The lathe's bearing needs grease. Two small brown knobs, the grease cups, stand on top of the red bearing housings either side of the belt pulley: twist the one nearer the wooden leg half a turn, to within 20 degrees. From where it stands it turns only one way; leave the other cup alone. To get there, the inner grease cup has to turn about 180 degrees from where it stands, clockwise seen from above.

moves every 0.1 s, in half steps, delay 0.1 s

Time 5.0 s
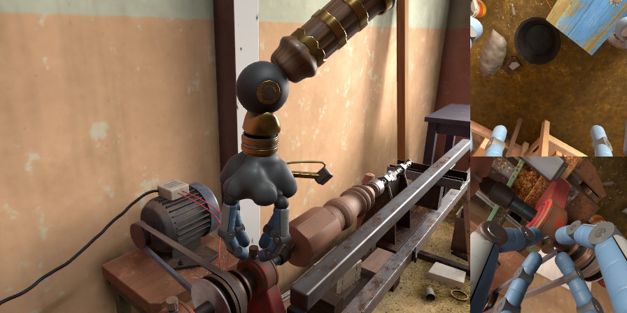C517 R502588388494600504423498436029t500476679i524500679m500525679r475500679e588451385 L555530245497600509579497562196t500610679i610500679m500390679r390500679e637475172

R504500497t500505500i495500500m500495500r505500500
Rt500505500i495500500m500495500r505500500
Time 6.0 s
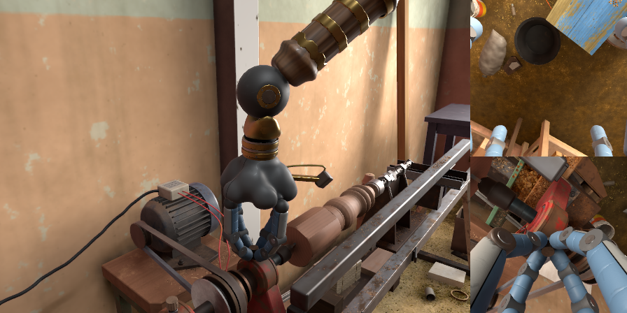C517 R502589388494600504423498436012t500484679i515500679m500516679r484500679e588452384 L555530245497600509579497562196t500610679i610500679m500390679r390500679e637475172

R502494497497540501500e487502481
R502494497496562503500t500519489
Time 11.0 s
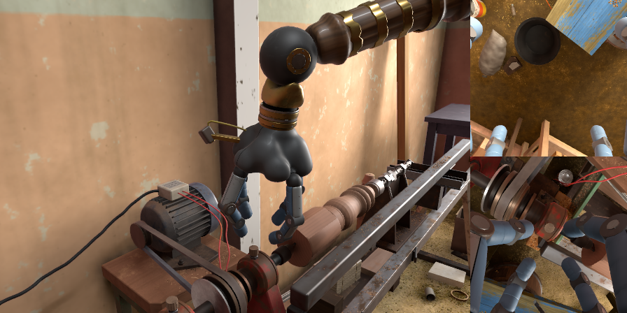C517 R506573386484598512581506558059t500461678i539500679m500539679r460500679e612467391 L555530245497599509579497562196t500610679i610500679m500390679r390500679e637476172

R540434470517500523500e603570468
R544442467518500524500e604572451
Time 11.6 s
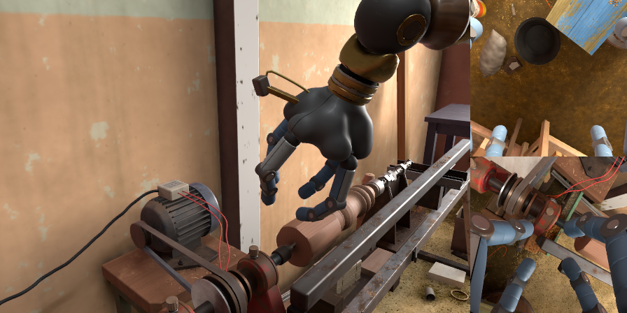C517 R517558377462588527579516559059t500461678i540500679m500540679r460500679e644486382 L555530245496599509579497562196t500610679i610500679m500390679r390500679e637475172

hold
hold
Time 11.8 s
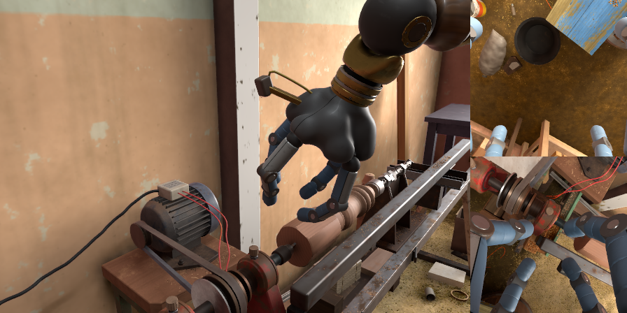C517 R516558377462588528579515560059t500461678i540500679m500540679r460500679e645486382 L555530245497600509579497562196t500610679i610500679m500390679r390500679e637475172

hold
hold
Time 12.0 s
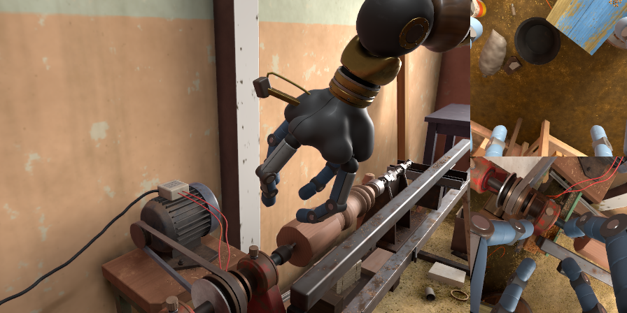C517 R516558377462588528579515560059t500461678i540500679m500540679r460500679e644486382 L555531245497600509579497562196t500610679i610500679m500390679r390500679e637475172

hold
R503496499
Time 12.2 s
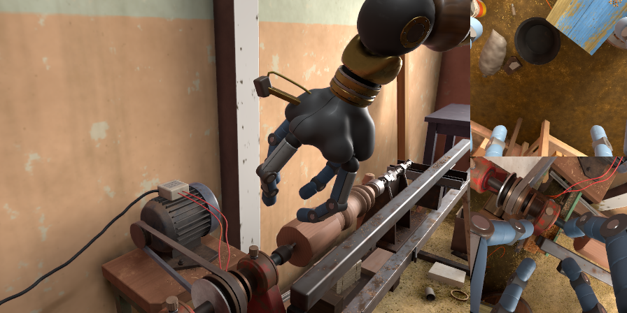C517 R516558377462588528579515560059t500461678i540500679m500540679r460500679e645486382 L555530245496599509579497562196t500610679i610500679m500390679r390500679e637475172

hold
hold
hold
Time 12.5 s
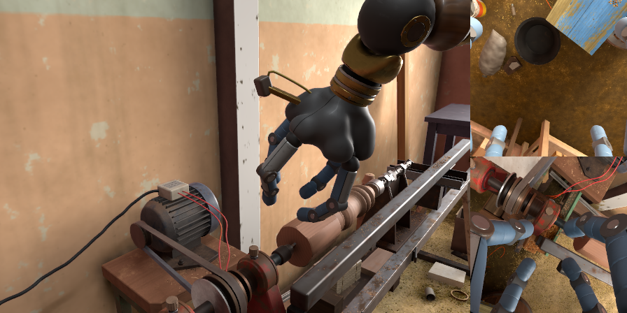C517 R516558377462588528579515560059t500461678i540500679m500540679r460500679e644486382 L555530245497599509579497562196t500610679i610500679m500390679r390500679e637475172

hold
hold
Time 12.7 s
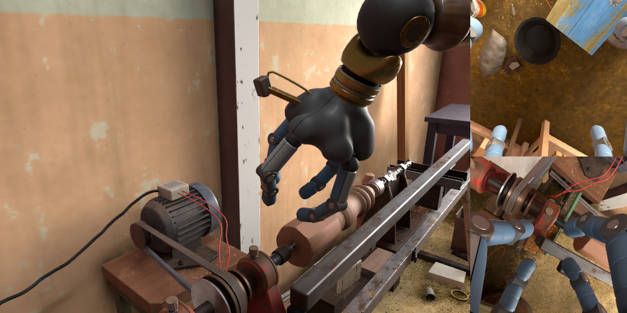C517 R516558377462588528579515560059t500461678i540500679m500540679r460500679e644486382 L555530245497600509579497562196t500610679i610500679m500390679r390500679e637475172

hold
hold
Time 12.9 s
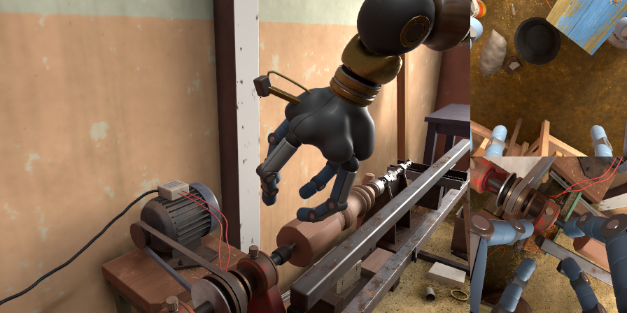C517 R516558377462588528579515560059t500461678i540500679m500540679r460500679e644486382 L555530245497600509579497562196t500610679i610500679m500390679r390500679e637475172

hold
hold
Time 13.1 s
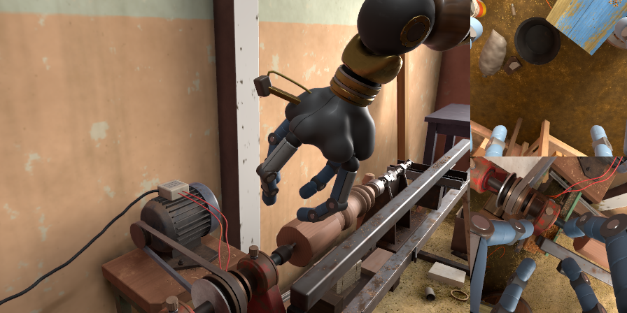C517 R516558377462588528579515560059t500461678i540500679m500540679r460500679e644486382 L555530245497600509579497562196t500610679i610500679m500390679r390500679e637475172

hold
hold
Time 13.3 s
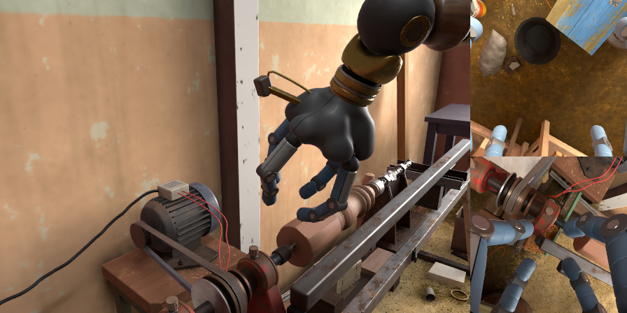C517 R516558377462588528579515560059t500461678i540500679m500540679r460500679e644486382 L555530245497600509579497562196t500610679i610500679m500390679r390500679e637475172

done
